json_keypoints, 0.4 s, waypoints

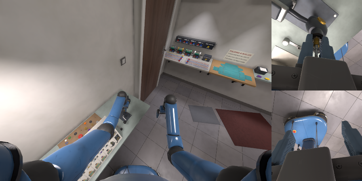R 509 -224 233, 0 0 -100, 0 -100 0, 94. L 618 126 144, 0 0 -100, -16 -99 0, 18. Base. Camera 113 2 961, 69 2 -73, 2 -100 0
{"right": {"points": [509.1, -224.2, 352.7, 508.8, -167.2, 232.7, 508.8, -281.2, 232.7]}, "left": {"points": [617.0, 126.1, 263.8, 614.5, 107.3, 143.8, 620.7, 144.5, 143.8]}, "base": [0.0, 0.0, 0.000]}

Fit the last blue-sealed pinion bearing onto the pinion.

{"right": {"points": [507.6, -224.2, 353.3, 507.5, -167.2, 233.3, 507.5, -281.2, 233.3]}, "left": {"points": [612.9, 134.0, 350.8, 609.5, 109.8, 230.9, 617.5, 157.9, 230.8]}, "base": [0.0, 0.2, 0.000]}
